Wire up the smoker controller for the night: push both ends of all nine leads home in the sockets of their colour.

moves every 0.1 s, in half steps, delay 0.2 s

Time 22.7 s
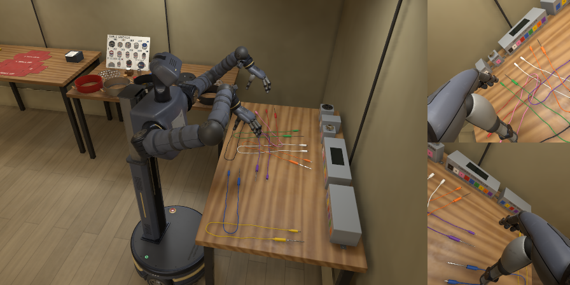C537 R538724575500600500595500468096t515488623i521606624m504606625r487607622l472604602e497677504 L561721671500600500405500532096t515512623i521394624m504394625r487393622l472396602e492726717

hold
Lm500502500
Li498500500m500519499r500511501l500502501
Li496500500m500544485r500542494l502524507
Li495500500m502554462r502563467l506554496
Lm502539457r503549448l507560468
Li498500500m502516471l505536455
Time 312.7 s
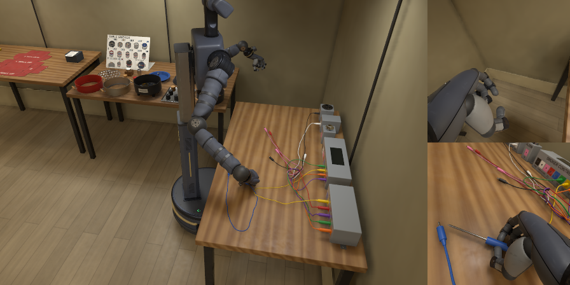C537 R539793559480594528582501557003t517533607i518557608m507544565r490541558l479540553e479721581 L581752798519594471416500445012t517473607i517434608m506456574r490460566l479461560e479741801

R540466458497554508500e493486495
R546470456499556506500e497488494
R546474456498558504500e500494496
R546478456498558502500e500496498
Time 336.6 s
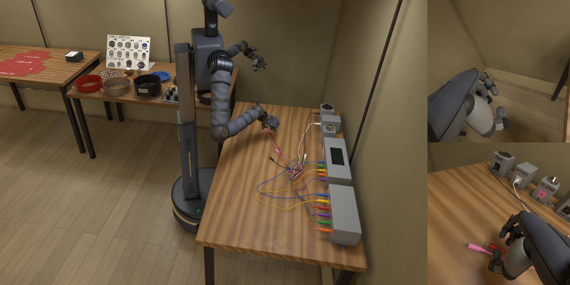C537 R582785668496594534599498517012t517528606i517566608m506544574r490540566l479539560e505736586 L581752798519594471416500445012t517473607i517434608m506456574r490460566l479461560e479741801

R500506500
hold
hold
R499504514498500500500
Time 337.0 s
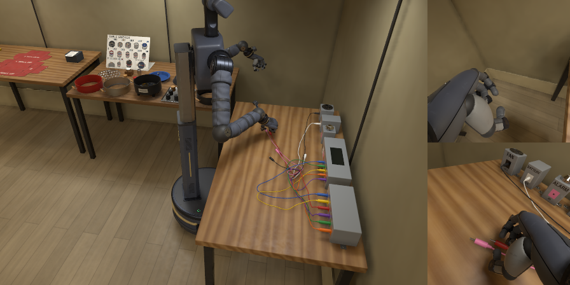C537 R581788669492594534597500523012t517528606i517566608m506544574r490540566l479539560e508735586 L581752798519594471416500445012t517473607i517434608m506456574r490460566l479461560e479741801

R495512529
R493526533e499524528
R492538527
R497532516
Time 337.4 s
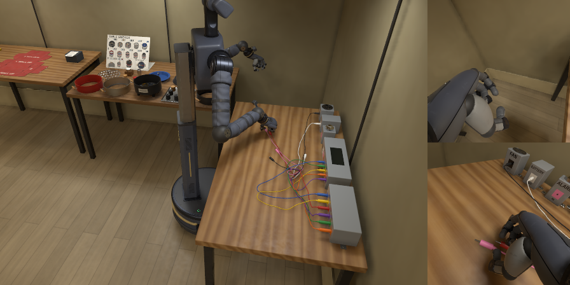C537 R580790673492594533597500523012t517528606i517566608m506544574r490540566l479539560e508738589 L581752798519594471416500445012t517473607i517434608m506456574r490460566l479461560e479741801

R499520506
R500510500
hold
hold
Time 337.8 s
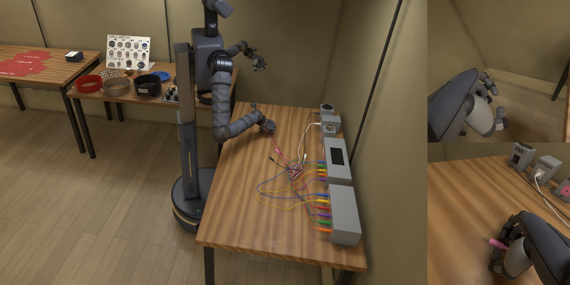C537 R580796676492594533597500523012t517528606i517566608m506544574r490540566l479539560e507741593 L581752798519594471416500445012t517473607i517434608m506456574r490460566l479461560e479741801

Rt500505500i500495500
hold
Ri500495500
Ri501495500
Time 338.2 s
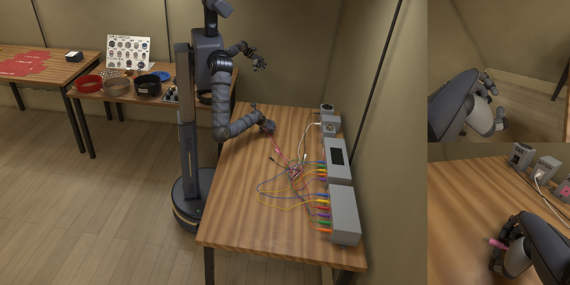C537 R580796676493594533597499523009t517530607i518564608m506544574r490540566l479539560e507741593 L581752798519594471416500445012t517473607i517434608m506456574r490460566l479461560e479741801

Rt500501500i501495500
Rt500502500i501495500
Rt500503500i500495500
Rt500500499i500498499
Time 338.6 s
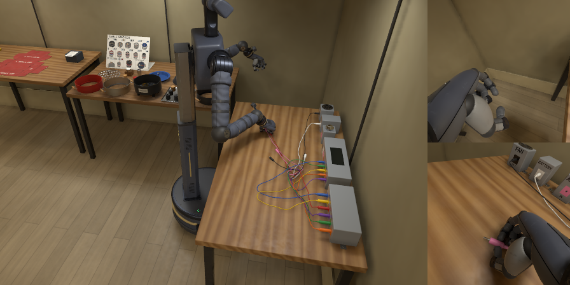C537 R580796676493594533597499523003t517533607i519558608m506544574r490540566l479539560e507741593 L581752798519594471416500445012t517473607i517434608m506456574r490460566l479461560e479741801

Rt501503497i501496496m500500498r500501499l500501498
Rt501507496i501493495m500500497r500500497l501500497
Rt501508496i501493496m500500497l501500497
Rt501508497i502492497m500500497r500500497l501500497
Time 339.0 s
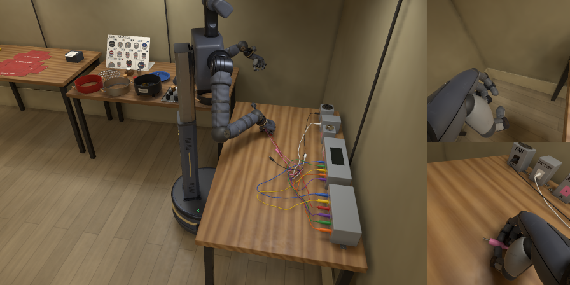C537 R580796676493594533597499523001t518534606i519556607m506544573r490540565l479539559e507741593 L581752798519594471416500445012t517473607i517434608m506456574r490460566l479461560e479741801

Rm500500497r500500497
Ri501492496m500500497l500500498
Rm500500497r500500497l500500498
hold
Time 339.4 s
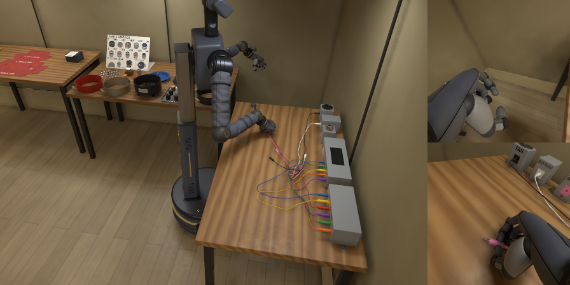C537 R580796676492594533597500523000t518535606i520555608m506544569r491540561l479539555e507741593 L581752798519594471416500445012t517473607i517434608m506456574r490460566l479461560e479741801

Rm500500497r500501498l500501498
R500500498
R500494498m500500497r499501498l500501498
R500486500500504502500
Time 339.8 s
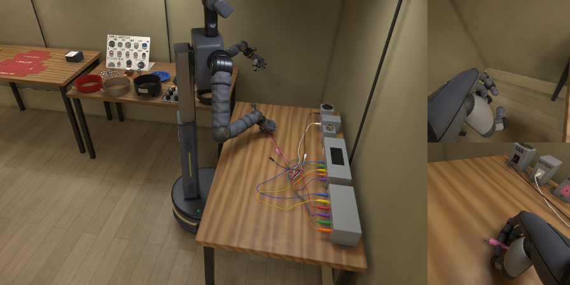C537 R580796676492594533597500523000t518535606i519555608m506544565r491540558l479540553e507741593 L581752798519594471416500445012t517473607i517434608m506456574r490460566l479461560e479741801

R504470500500512502500t500505497i501495497m500501498r499501499l500501499
R510458497498524504500t500503499i501497499r500502499
R517454492499538508500m500501500r500502500
R525454488499548510500i501496498m500500501
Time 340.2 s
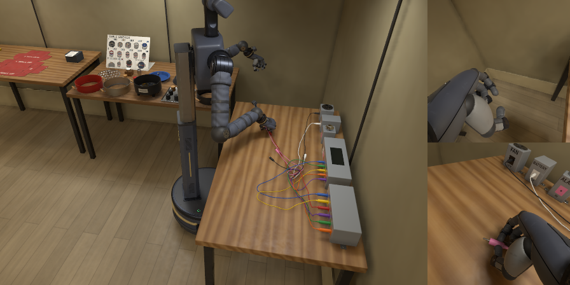C537 R581791676493594534599501517001t517535606i519556608m506545563r490541556l478541551e507742594 L581752798519594471416500445012t517473607i517434608m506456574r490460566l479461560e479741801

R535456485499554510500t501505498i501494497
R543460482499556510500t501506497i501494496
R548468481501556510500i501493496r500500499e525532570
R552476479503556510500t501507496i501493496m500500499
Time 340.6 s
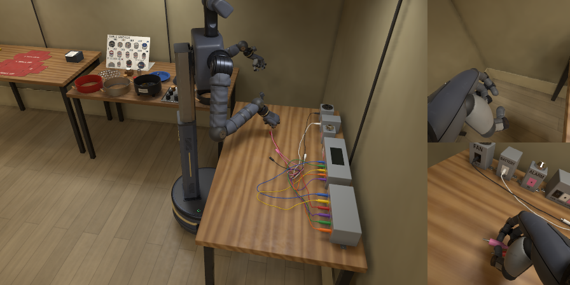C537 R587782673499594535597509479001t517534606i519556608m506545563r490543557l478541551e504748605 L581752798519594471416500445012t517473607i517434608m506456574r490460566l479461560e479741801

R556484477505556510500t501506497
R556488477505556510500i501494497
R554492477505556510500e555510551
R554498479505556508500t501507497i501493496e565500528
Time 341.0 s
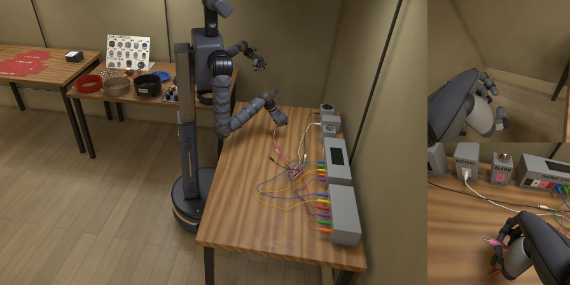C537 R599777668507593537579517441001t517534606i519555608m506545563r490543556l478541551e510755621 L581752798519594471416500445012t517473607i517434608m506456574r490460566l479461560e479741801

R556502477507556507500t501506497e568494516
R556506477509556505500t501503499i500496498e565490512
R554510477508556503500m500500501e561488512
R552514479508554503500r500500501e561484506
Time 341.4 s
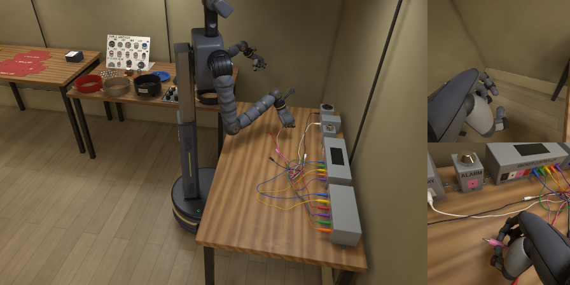C537 R612776662518591536545525415001t517534606i519555608m507545562r490543556l478541551e524755629 L581752798519594471416500445012t517473607i517434608m506456574r490460566l479461560e479741801

R550520479510554503500l500500501e558482503
R548524479510554501500m500500501e553482505
R541524484508548501500e543484510
R533522489508540499500t501505497i501495497e535486507
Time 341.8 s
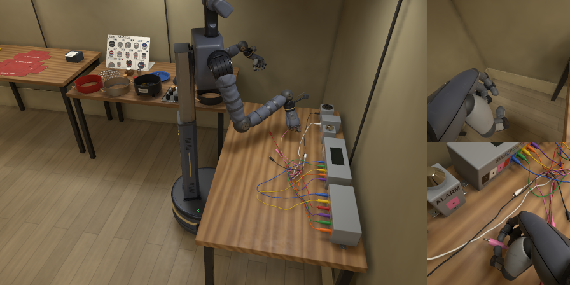C537 R624780658530590533506532406001t518534607i519556608m506545563r490543557l478541552e537752630 L581752798519594471416500445012t517473607i517434608m506456574r490460566l479461560e479741801

R526520494506528499500t500504498i500496498m500500499r500500499l500500499e526488500
R518518494502516500500l501500500e518490500
R510510497m500500501
R502504500502502500500i501496498m500500501r500500501
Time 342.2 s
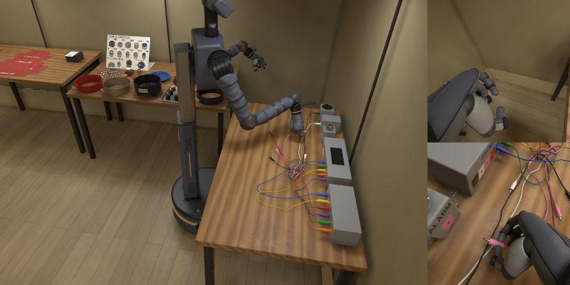C537 R631785655538588528481537409001t517534606i519556608m506545563r490543557l478541551e545749631 L581752798519594471416500445012t517473607i517434608m506456574r490460566l479461560e479741801

R500498500
hold
hold
hold
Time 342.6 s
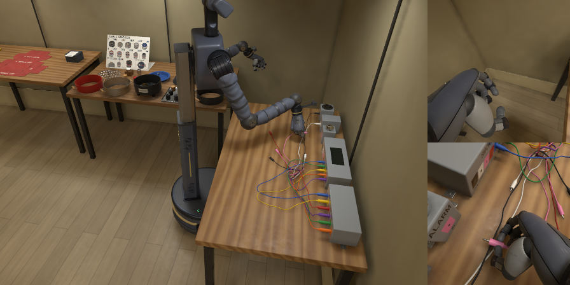C537 R632786655539588528479538410001t517534606i519556608m507545564r490543557l479541552e546748632 L581752798519594471416500445012t517473607i517434608m506456574r490460566l479461560e479741801

R512502497
R528504493498502500500
R543506492498506500500
R553506491500508502500
R553504491t501504498
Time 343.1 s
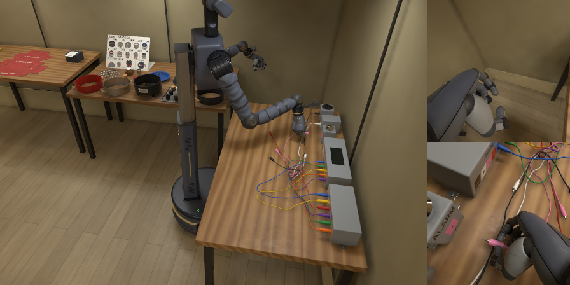C537 R635786654539588527479537410001t517534606i519556608m506545564r490543557l479541552e549747633 L581752798519594471416500445012t517473607i517434608m506456574r490460566l479461560e479741801

R543502492500504500500t501505498i501495497r500500499
R530500493t501506497i501494496m500500499
R518498496t501505498i501495497l500500499
R510500497t501503498i500496498
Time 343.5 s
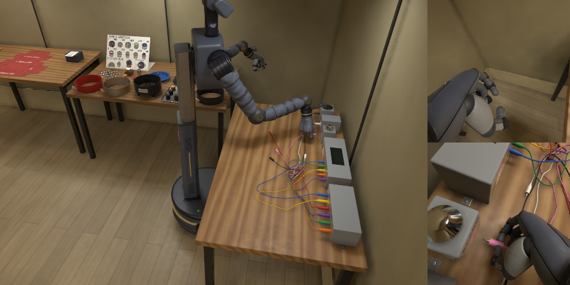C537 R646788652539588525474537411001t517534606i519556608m507545564r490543557l479541552e558742637 L581752798519594471416500445012t517473607i517434608m506456574r490460566l479461560e479741801

R508500497
R508498499m500500501l500500501
R508500499r499500501
R506500499
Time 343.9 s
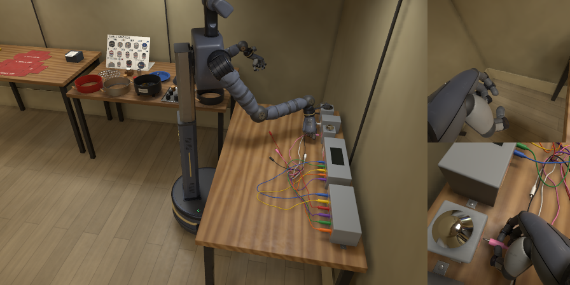C537 R649788651540588525474537411001t518534606i519556608m507545563r490542556l478541551e560740637 L581752798519594471416500445012t517473607i517434608m506456574r490460566l479461560e479741801

R506500497
R506500497
Rt501504498
Ri501495497r500500499
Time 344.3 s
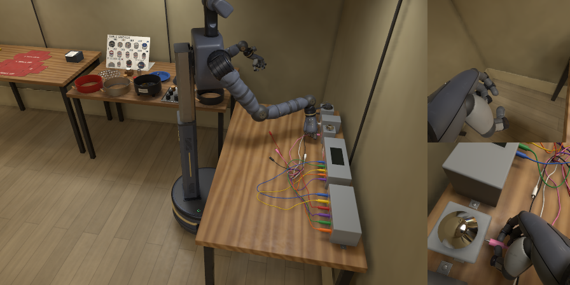C537 R650788651540588525474537411001t517534606i519556608m507545564r490542557l478541552e561739638 L581752798519594471416500445012t517473607i517434608m506456574r490460566l479461560e479741801

Rt501505498i501494497m500500499l500500499
Rt502508496i502491495
R502498500t503516491i504485490m500500501r500500501l501500500
R504498502t504524484i505478483m500500501r500500501
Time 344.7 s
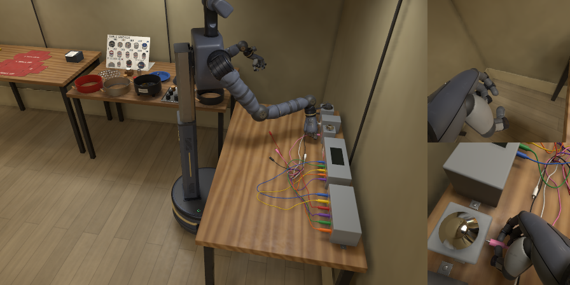C537 R650788651540588525474537411001t517534606i519556608m507545564r490542557l478541552e561739638 L581752798519594471416500445012t517473607i517434608m506456574r490460566l479461560e479741801

R508500501t504525483i505478482r500501500
R510500499t504525483i506477481m500500499r500501499
R514498497l500500499
R518496494r500500499
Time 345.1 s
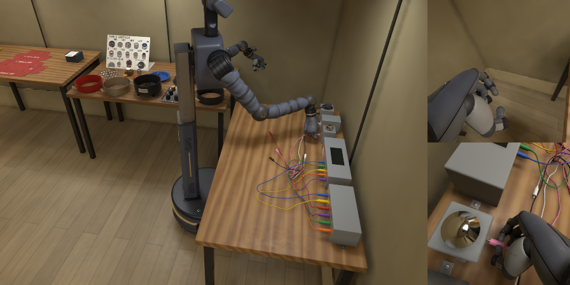C537 R651787652540588525474537411000t517535606i519555608m507545564r490543557l478541552e562739638 L581752798519594471416500445012t517473607i517434608m506456574r490460566l479461560e479741801

R524496494i506476481
R526496496
R524496496
R524496496
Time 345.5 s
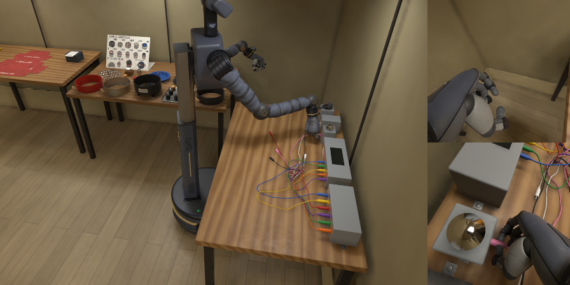C537 R653787651539588525474537411000t516536606i519556608m507544563r490543556l478541551e564737639 L581752798519594471416500445012t517473607i517434608m506456574r490460566l479461560e479741801

hold
hold
R514498499 L506502499
R506498499
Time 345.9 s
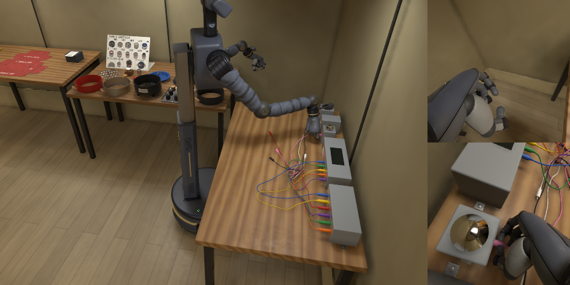C537 R654787651539589525474537411000t514536605i518556609m507544563r490543556l478541551e565736640 L580751798519594471416500445012t517473607i517434608m506456574r490460566l479461560e479741801

R500498500
R496498500
hold
hold
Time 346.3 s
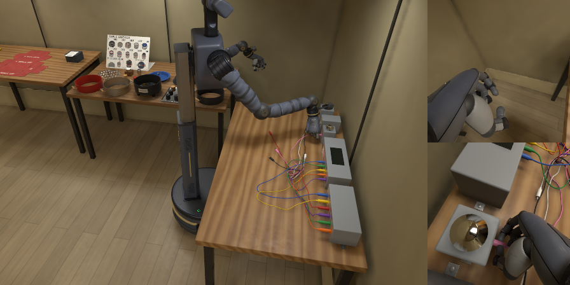C537 R653787651540588525474537411000t515536606i518556609m507544563r490543556l478541551e564737639 L581752798519594471416500445012t517473607i517434608m506456574r490460566l479461560e478741801

Rt504518489i504482487
R502500500t501507497i501493497
Rt500499500i500501500
R504498500t500498500i500502500
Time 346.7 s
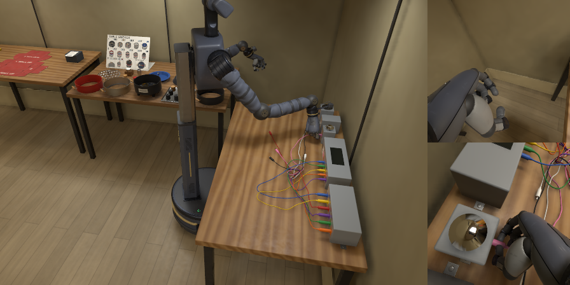C537 R653787651540588525474537411000t516536606i519556609m507544563r490543556l478541551e564737639 L581752798519594471416500445012t517473607i517434608m506456574r490460566l479461560e478741801

R502500500t500497500i500503500
R498500500t500496500i499503500
R492494499t501493502i499510499m500499505r500499502l500500503
R487484495500498500500t502495500i499508499m500499507r500498506l500499503e492506483
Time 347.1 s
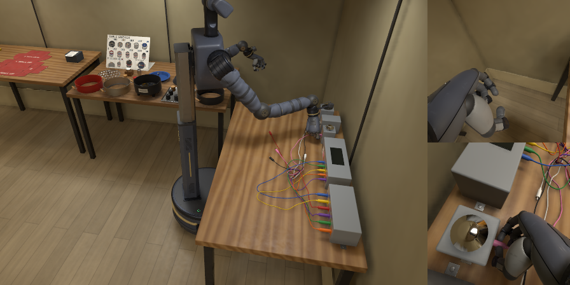C537 R654787651540588525474537411003t515534606i518558609m507544563r490543556l478541551e564737639 L581752798519594471416500445012t517473607i517434608m506456574r490460566l479461560e478741801

R483472488502490500500i500504499m500499507r500499504l501498506
R476462480506478497500t501500499m500500506l500499504
R473458468510464497500r500500502l500500503
R470458455512452497500 L500498498
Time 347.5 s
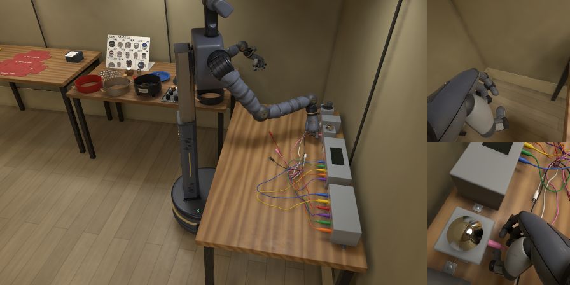C537 R651783650539588527477537410013t517527606i517567608m507543570r490541561l478540555e562739635 L581752798519594471416500445012t517473607i517434608m506456574r490460566l479461560e478741801

R471464444510446497500r500500502l501500502
R470472436508442497500r500500502
R468482433506442497500r500500502e457484406
R467488431500442498500r500500502l500499501
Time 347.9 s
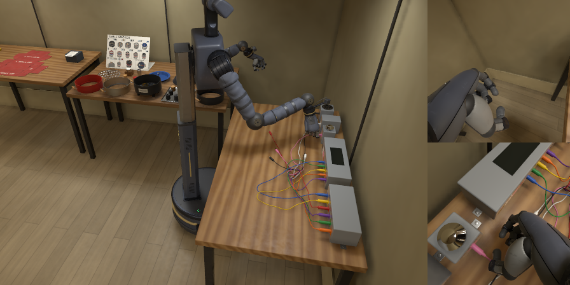C537 R644774641529585545509544411012t517528606i518566608m507543574r490541563l478540558e553741619 L581752798519594471416500445012t517473607i517434608m506456574r490460566l479461560e479741801

R465496427493444495500
R463504427489444493500r500499501
R463512431485446487500r500499501
R466520435480450482500
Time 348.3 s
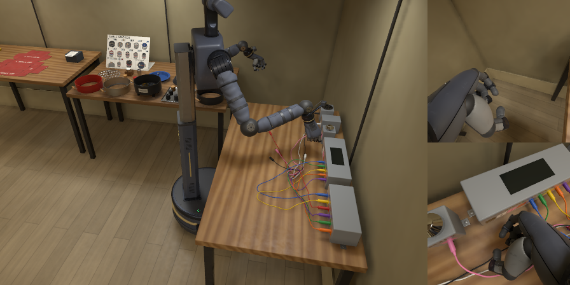C537 R636772626509584553547543423012t517528606i518566608m507543574r490541565l478539560e543737600 L581752798519594471416500445012t517473607i517434608m506456574r490460566l479461560e479741801

R464532441478452478500
R467540447479456474500
R474544458483462471500
R481542470485470473500
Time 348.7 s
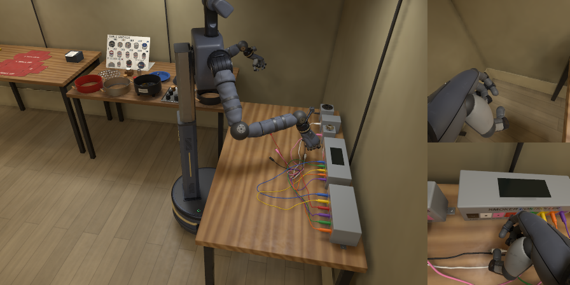C537 R628776611501591542579525443012t517528606i518566608m507543574r490540566l478539560e529732586 L581752798519594471416500445012t517473607i517434608m506456574r490460566l479461560e478741801

R488538481490480479500
R493532491495486486500
R498520498497492492500
hold
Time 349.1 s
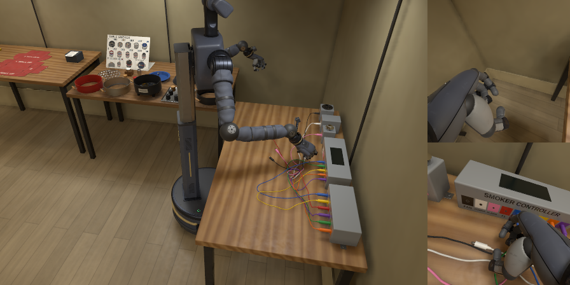C537 R623786604510594533593504462012t517528606i518566608m507543574r490540566l478539560e517730581 L581752798519594471416500445012t517473607i517434608m506456574r490460566l479461560e479741801

hold
hold
R505502514
R511508527502496500500
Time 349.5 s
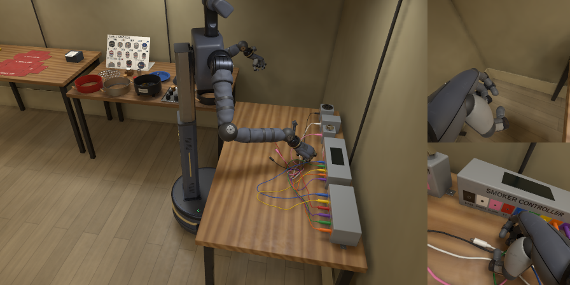C537 R623788603512594532594500466012t517528606i518566608m507543574r490540566l478539560e516730581 L581752798519594471416500445012t517473607i517434608m506456574r490460566l479461560e479741801

R511524533502494500500
R511536531500494500500
R508532517
R502520504
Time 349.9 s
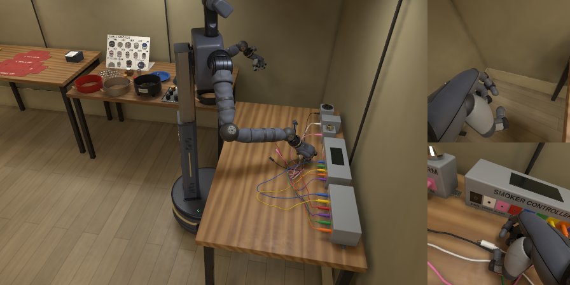C537 R625791608511594533595500468012t517528606i518566608m507543574r490540566l478539560e518732584 L581752798519594471416500445012t517473607i517434608m506456574r490460566l479461560e479741801

hold
hold
R500500500
hold
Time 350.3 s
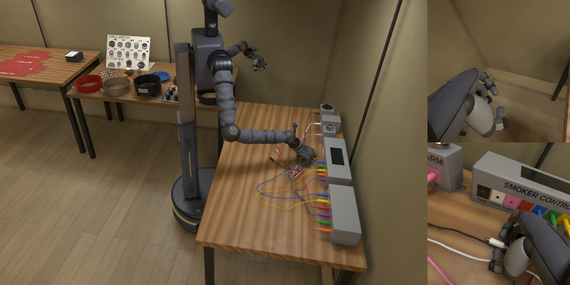C537 R626796611510594533595500469012t517528606i518566608m507543574r490540566l478539560e520735587 L581752798519594471416500445012t517473607i517434608m506456574r490460566l479461560e479741801

Rt500504500i500496500
Rt500505500i500495500
Ri500495500
Ri501495500
